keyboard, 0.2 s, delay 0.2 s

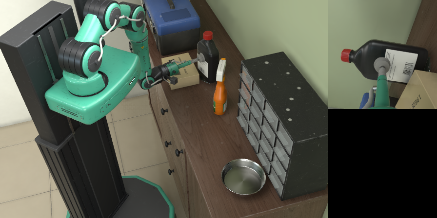R 81 1059 1384, 89 1 46, 11 97 -23, 0. Camera 1185, -6 70 71, 100 8 0

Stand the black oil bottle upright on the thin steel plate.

> f2
